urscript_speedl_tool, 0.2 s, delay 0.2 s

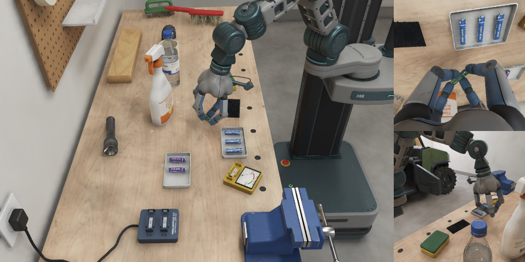R 5 756 913, -25 96 -8, -76 -25 -60, 7, tips 0 -12 157, 31 0 157, 0 14 157, -33 0 157. Camera 826, -2 67 74, 100 3 0

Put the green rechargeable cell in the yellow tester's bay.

speedl(in_tool([0.096, 0.091, -0.041, -0.89, -0.57, -1.35]), a=5)
rq_move(255)
set_thumb([0.000, 0.000, 0.000])
set_index([0.000, 0.000, 0.000])
set_middle([0.000, 0.000, 0.000])
set_ring([0.000, 0.000, 0.000])
